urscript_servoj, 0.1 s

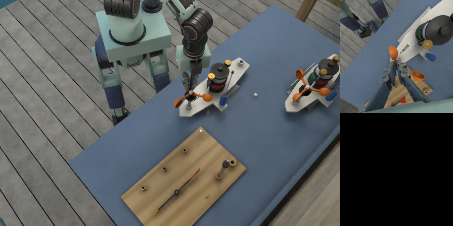R joints 33 12 61 124 -14 51 -137, 364 143 179, 0 -1 -100, 11 99 -1, 7. Torso joints 379. Base. Camera 867 -96 1004, -45 15 -88, 31 95 0
servoj([0.5674, 0.2114, 1.0687, 2.1589, -0.2494, 0.8953, -2.3846])
rq_move(243)
set_torso([0.379])
set_base([0.000, 0.000, 0.0000])

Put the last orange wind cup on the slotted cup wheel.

rq_move(215)
